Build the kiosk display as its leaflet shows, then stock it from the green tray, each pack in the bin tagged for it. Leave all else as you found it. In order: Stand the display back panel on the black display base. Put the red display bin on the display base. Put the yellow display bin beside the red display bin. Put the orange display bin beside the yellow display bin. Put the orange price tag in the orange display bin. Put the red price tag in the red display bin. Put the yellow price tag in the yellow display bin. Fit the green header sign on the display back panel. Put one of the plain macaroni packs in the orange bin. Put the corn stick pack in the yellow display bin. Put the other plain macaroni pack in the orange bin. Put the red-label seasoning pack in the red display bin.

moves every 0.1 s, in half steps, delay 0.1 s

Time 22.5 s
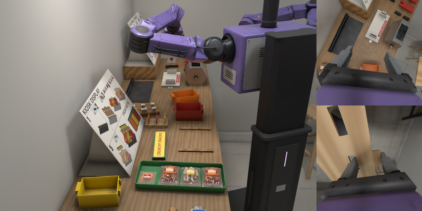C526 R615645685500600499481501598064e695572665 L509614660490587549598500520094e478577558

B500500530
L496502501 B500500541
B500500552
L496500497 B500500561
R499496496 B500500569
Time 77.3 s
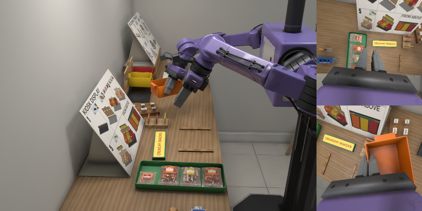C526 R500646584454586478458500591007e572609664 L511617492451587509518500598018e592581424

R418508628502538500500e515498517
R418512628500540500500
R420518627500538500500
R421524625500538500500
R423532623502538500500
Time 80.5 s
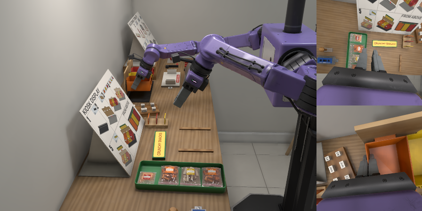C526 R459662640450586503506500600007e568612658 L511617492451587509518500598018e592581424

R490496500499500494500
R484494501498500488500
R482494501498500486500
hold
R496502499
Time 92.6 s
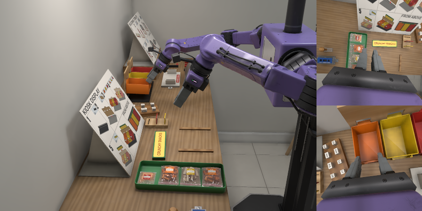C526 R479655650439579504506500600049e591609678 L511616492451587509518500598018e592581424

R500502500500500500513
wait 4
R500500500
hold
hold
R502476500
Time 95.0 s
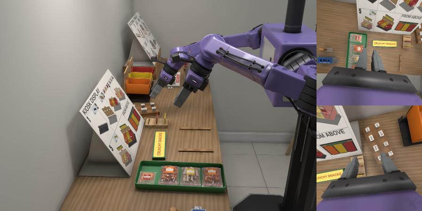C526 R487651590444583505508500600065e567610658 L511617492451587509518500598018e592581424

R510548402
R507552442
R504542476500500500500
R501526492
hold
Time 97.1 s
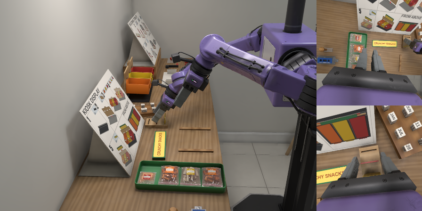C526 R488672575444583504507500600065e563620643 L511616492451587509518500598018e592581424

R500500500500500500490
R500500500500500500490
R500500500500500500490
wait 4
R502478500
R501454504
R501428529
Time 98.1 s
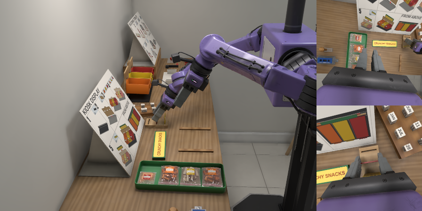C526 R488672575444583504507500600049e563620643 L511617492451587509518500598018e592581424

R500414559
R500408587e525460571
R501406606
R501410616500500500500
R501412620500500502500
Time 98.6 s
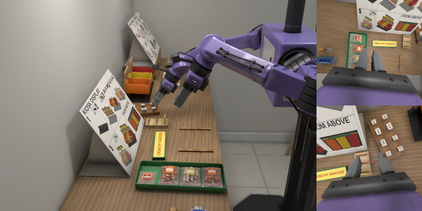C526 R488656587444583504507500600049e565613653 L511617492451587509518500598018e592581424

R502418624
R501426630
R502436636
R501446640e574478569
R501460642500500502500
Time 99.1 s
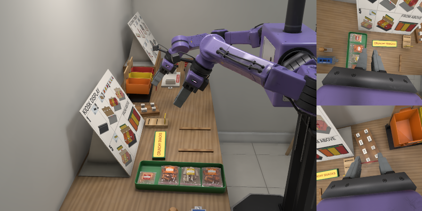C526 R488641611443582504507500600049e576606668 L511617492451587509518500598018e592581424

R503470644
R502482646
R502488648502500502500
R502494650
R502496650
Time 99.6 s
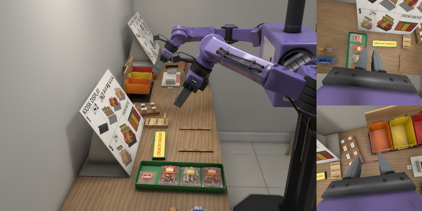C526 R489637638443582504507500600049e590602679 L511616492451587509518500598018e592581424

R502498650
R502500648500500502500
R502502648e548498516
R502504648499500504500
R504506649
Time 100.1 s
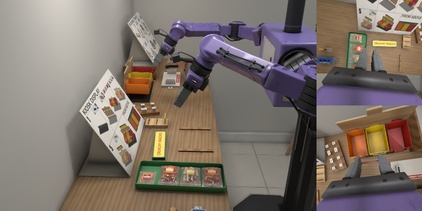C526 R489636666442581503506500600049e601600684 L511616492451587509518500598018e592581424

R502508648
R503516642502502502500
R501528628
R501542591
R501548555
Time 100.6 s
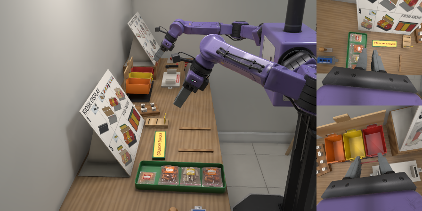C526 R489639693441581504507501600049e605599685 L511616492451587509518500598018e592581424

R502540525
R501524508
hold
hold
hold
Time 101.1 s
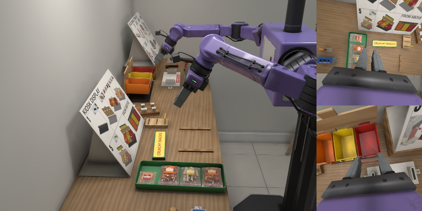C526 R489645697441580504507500600049e605601685 L511616492451587509518500598018e592581424

R490500500500498500500
R478500498
R465502500500498502500
R460508499
R467514501
R480520501
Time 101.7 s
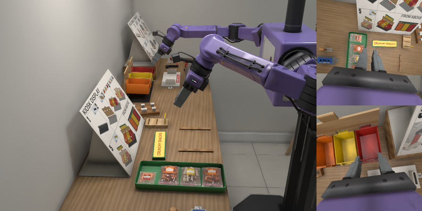C526 R484646697440580503506500600049e601602684 L511616492451587509518500598018e592581424

R491516503
hold
hold
R500502500
hold
hold
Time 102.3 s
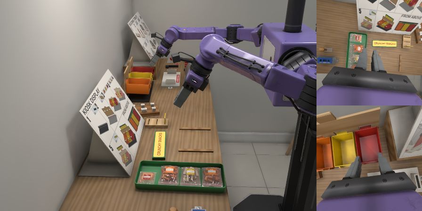C526 R482648698440580503506500600049e598603683 L511617492451587509518500598018e592581424

R500504500
R500508500
R498512500
R498514500
R498512500
hold
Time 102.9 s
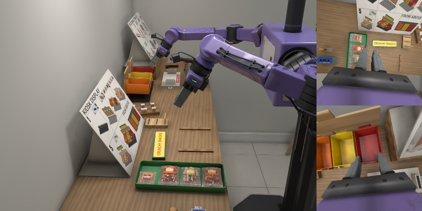C526 R482650698440580503506500600049e598603682 L511616492451587509518500598018e592581424

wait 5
R498500500
hold
hold
R498510500
R498522500
R496528499
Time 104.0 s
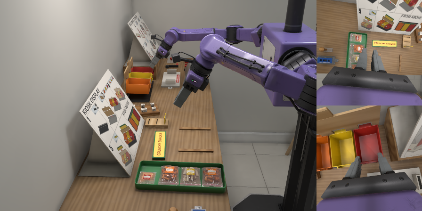C526 R482651697440580503506500600049e598604682 L511616492451587509518500598018e592581424

R496528499
hold
hold
hold
hold
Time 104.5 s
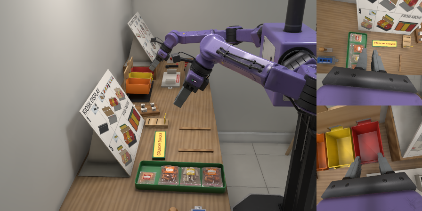C526 R482655697440580503506500600049e597605682 L511616492451587509518500598018e592581424

R498502500500500500513
hold
hold
hold
hold
hold
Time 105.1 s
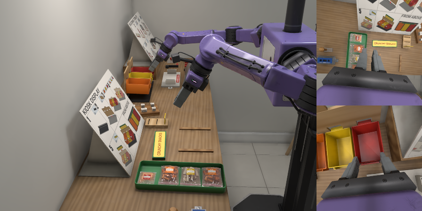C526 R481655697440580503506500600062e597605682 L511617492451587509518500598018e592581424

hold
hold
R502500500
hold
R502500500
hold
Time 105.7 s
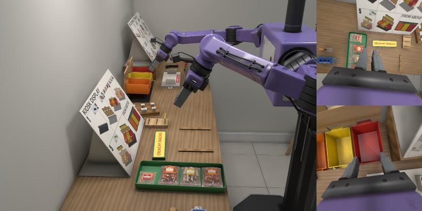C526 R482655697440580503506500600062e597605682 L511616492451587509518500598018e592581424

hold
R502476500
R507450497500500500503
R516434474e522484512
R524436443
R526456405
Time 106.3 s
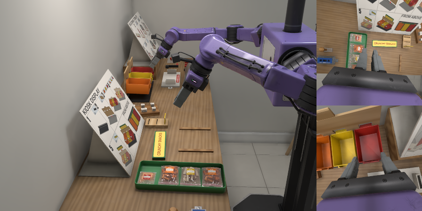C526 R483649696440580503506500600065e599603683 L511617492451587509518500598018e592581424

R523480374500500498500
R518498355
R517508347
R516512342499500496500
R518512343e475514490
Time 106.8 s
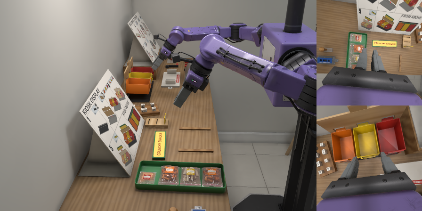C526 R487645672440580504506500600065e603602684 L511616492451587509518500598018e592581424

R518512343e468516487
R518512343e459522481
R518512343500500498500e449522475
R516512342e442522470
R516510342499500496500e433522463
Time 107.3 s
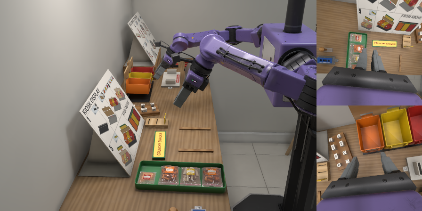C526 R490648643442581504506500600065e597605682 L511616492451587509518500598018e592581424

R516510342
R518510343
R518510343500500498500
R518512343500500498500
R518510343500500498500e415516423
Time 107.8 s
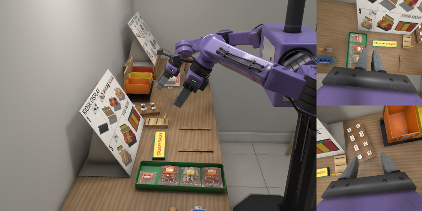C526 R493650613444582504507500600065e583608674 L511616492451587509518500598018e592581424

R518512343e415518411
R518512343500500498500
R516520351498500498500
R516530363
R510542400500500498500
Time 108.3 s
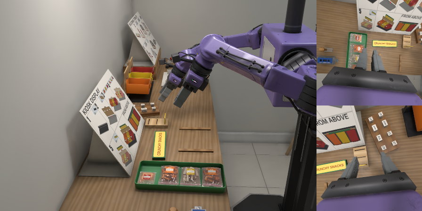C526 R497653584445583504507500600065e568611658 L511616492451587509518500598018e592581424

R508550438
R504542474
hold
hold
hold
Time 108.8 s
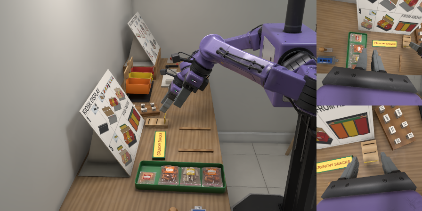C526 R498660574445584504507499600065e563614648 L511616492451587509518500598018e592581424

hold
hold
R498516500498500500500
R498532500498502500500
R498550500
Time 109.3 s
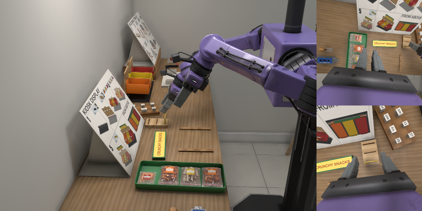C526 R498661574446584504507500600065e563615648 L511617492451587509518500598018e592581424

R500560500
R500558500
R500550500
R500532500e509524495
R502518500e507516497
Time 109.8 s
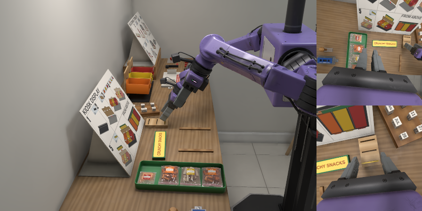C526 R497671574446584504508500600065e564619647 L511617492451587509518500598018e592581424

hold
hold
hold
R500500500500500500460
R500500500500500500460
R500500500500500500460
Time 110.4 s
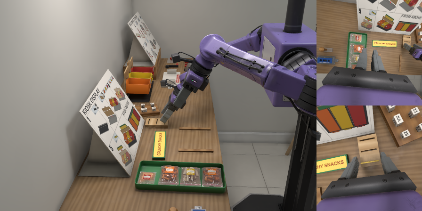C526 R498673574446584504508500600053e565621647 L511617492451587509518500598018e592581424

R500500500500500500490
R500500500500500500490
R500500500500500500490
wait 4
R500476500
R499452504
R497424528
R495408554
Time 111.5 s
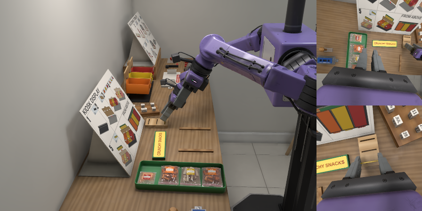C526 R498670574446584504508500600049e565620647 L511617492451587509518500598018e592581424

R493400580
R490398598500500500500
R488400608
R489404614500500502500e548456577
R488412622e555462574
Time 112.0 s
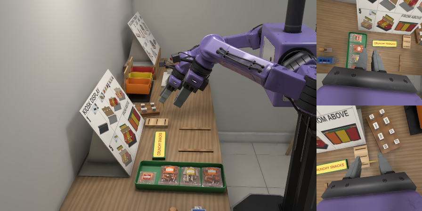C526 R496653587445584504508501600049e568611658 L511617492451587509518500598018e592581424

R489424628e561468571
R486440635502498502500e568474568
R485454641e572476565
R486470646e575484559
R486482648502500502500
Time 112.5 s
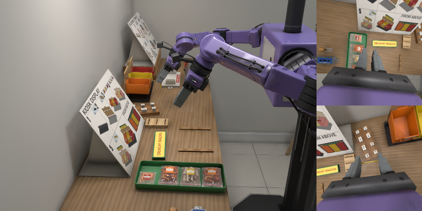C526 R494639611444583503507501600049e579604672 L511616492451587509518500598018e592581424

R486490648
R486496650499500504500
R486500650
R485502652
R486504650502500502500
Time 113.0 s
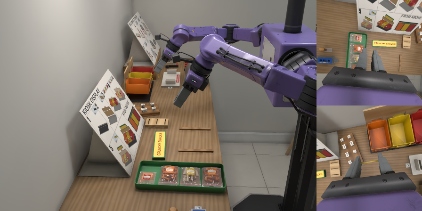C526 R491637639443582503506500600049e593602681 L511616492451587509518500598018e592581424

R486508650502500502500
R487518642e537504512
R489530628e527504508
R493544592500500502500e519510505
R495550556e512510502
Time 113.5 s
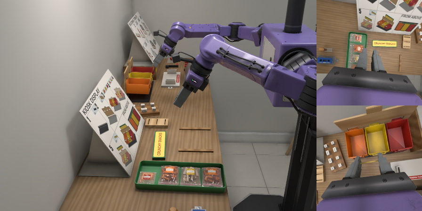C526 R488639666442582503506500600049e601601684 L511616492451587509518500598018e592581424

R498540524
hold
hold
hold
hold
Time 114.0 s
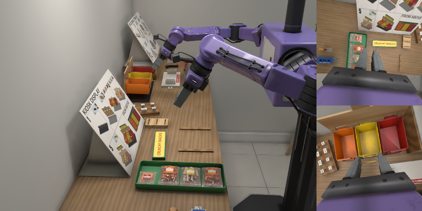C526 R487645673442581503506500600049e602602684 L511617492451587509518500598018e592581424

R490500500
R479502503502500500500
R467504503
R463510504502500502500
R469516503
R482520501
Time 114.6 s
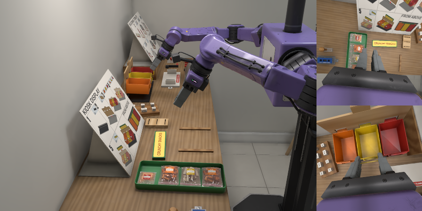C526 R483646674442581504506500600049e599603683 L511616492451587509518500598018e592581424

R492516501
R498510500
hold
hold
hold
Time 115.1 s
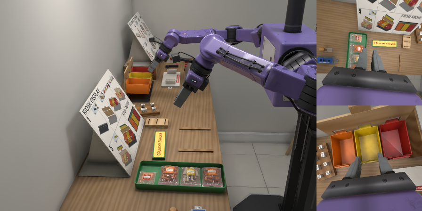C526 R481649674441581504506500600049e597604682 L511616492451587509518500598018e592581424

hold
R500502500
R500506500
R498510500
R498514500
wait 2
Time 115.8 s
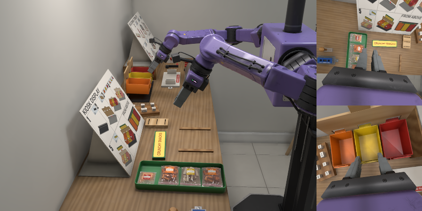C526 R481650674441581504506500600049e597605682 L511616492451587509518500598018e592581424

hold
hold
R500508498
R500516500
R500522500
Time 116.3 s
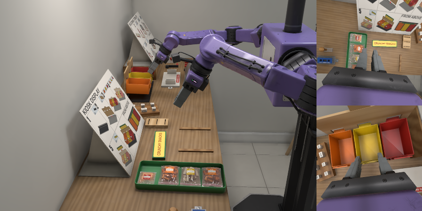C526 R481651674441581504506500600049e597605682 L511616492451587509518500598018e592581424

R500522500
R500520500
R500516500
R500512500
hold
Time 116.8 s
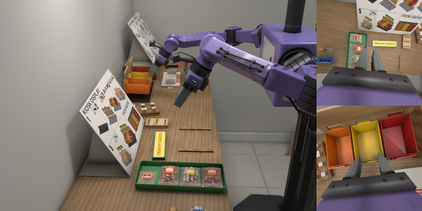C526 R481655674441581504506500600049e596606681 L511616492451587509518500598018e592581424

hold
hold
R500502500500500498513
hold
hold
hold
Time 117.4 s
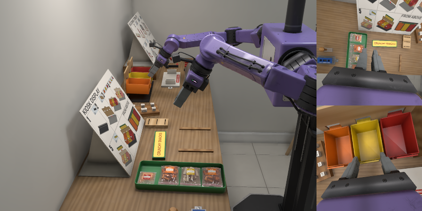C526 R481656674441581504506500600062e596606681 L511617492451587509518500598018e592581424

hold
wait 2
R502476500
R505450495500498500500
R512428474500492500500
R519424444500482500500
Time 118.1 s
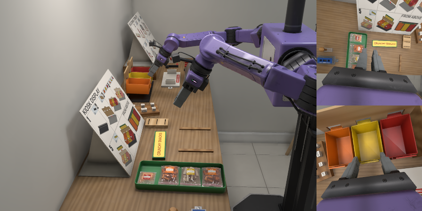C526 R481653674441581504506500600062e596605681 L511617492451587509518500598018e592581424

R520436406502470498500e505486505
R517454375503458496500e490498496
R512468354503452496500
R512478344503448496500
R510484340501446496500
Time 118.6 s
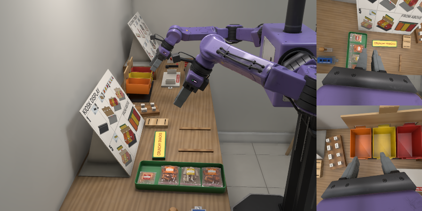C526 R484642657442582494487498599062e597603682 L511616492451587509518500598018e592581424

R512490340503446496500
R512496338501446496500
R512502338503446496500e445514467
R512504340503446496500
R512508340503446496500
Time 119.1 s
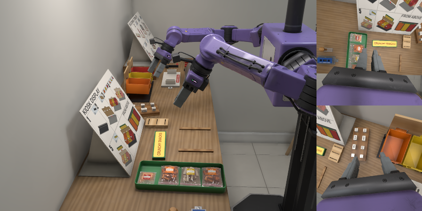C526 R486640627450583476454497589062e588604678 L511616492451587509518500598018e592581424

R514510340501446496500
R514510340501446496500
R514510342501446496500
R514510342502446498500e429512427
R516512342502446498500
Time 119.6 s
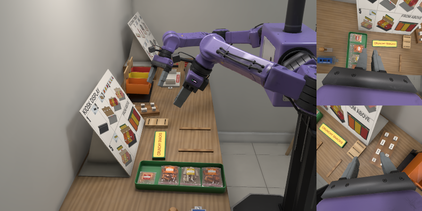C526 R489642597463585462426498567062e575606668 L511616492451587509518500598018e592581424

R516516342502448498500
R515522344503448496500
R515528346503448496500
R515534348502448498500
R516540351502448498500
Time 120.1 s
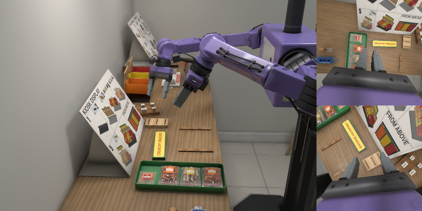C526 R491645568480586453408499538062e562607651 L511616492451587509518500598018e592581424

R515550359500452498500
R515558373500456498500
R511564409500468498500
R507562446
R502546478
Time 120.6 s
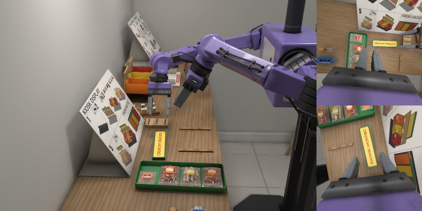C526 R494654542496587451400500508062e554608629 L511617492451587509518500598018e592581424

hold
hold
R500504500
hold
hold
